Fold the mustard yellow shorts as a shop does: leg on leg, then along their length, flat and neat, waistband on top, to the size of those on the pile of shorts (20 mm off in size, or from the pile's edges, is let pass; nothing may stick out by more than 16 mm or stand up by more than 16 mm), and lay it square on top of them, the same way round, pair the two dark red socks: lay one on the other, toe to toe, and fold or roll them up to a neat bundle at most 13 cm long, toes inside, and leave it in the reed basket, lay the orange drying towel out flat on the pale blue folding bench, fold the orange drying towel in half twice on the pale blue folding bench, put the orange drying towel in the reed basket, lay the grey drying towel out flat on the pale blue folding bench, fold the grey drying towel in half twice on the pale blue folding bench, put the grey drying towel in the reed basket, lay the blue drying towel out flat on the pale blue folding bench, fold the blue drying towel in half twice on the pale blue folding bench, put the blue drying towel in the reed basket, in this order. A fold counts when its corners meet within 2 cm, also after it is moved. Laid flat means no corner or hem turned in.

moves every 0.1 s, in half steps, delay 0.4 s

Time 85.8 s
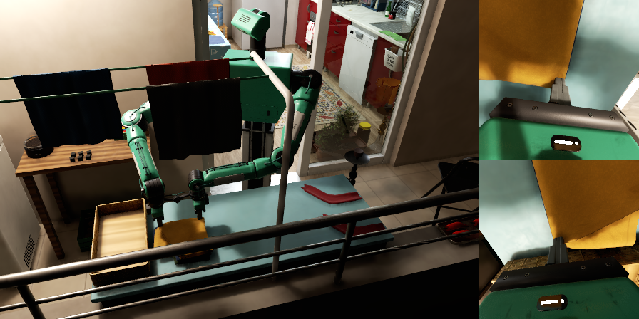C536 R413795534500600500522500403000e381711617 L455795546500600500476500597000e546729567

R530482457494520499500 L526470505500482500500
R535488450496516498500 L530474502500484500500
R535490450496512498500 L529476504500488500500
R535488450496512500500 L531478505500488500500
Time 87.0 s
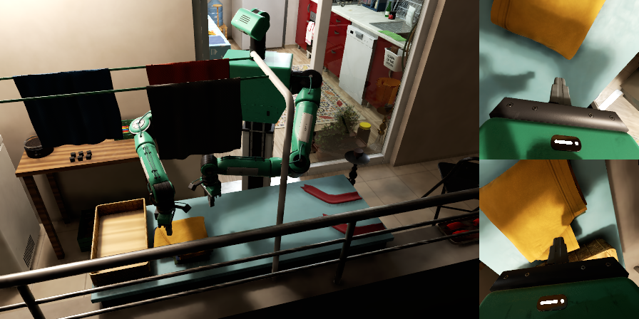C536 R430783508502600494493494400000e395710599 L471776548500600500449500586000e562729562

R518510469498514499500 L560490509500472500500
R515514476500512500500 L557494510500472500500
R510512487500510500500 L544496509500478500500
R504506495500506500500 L529498504500488500500
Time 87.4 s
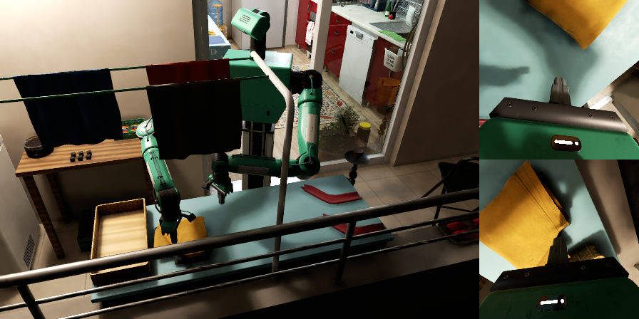C536 R437784497502600492479492403000e406710589 L484773549500600500431500572000e575732561

R500502500500504500500 L514500504
L504498502500498500500
hold
hold
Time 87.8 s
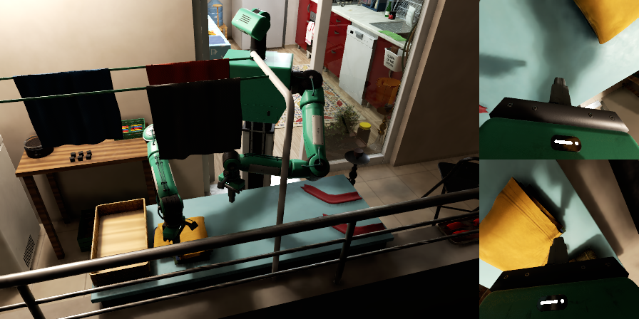C536 R439787494502600492472493404000e412711586 L493772550500600500420500561000e583735563

hold
R501498503
hold
R500498504
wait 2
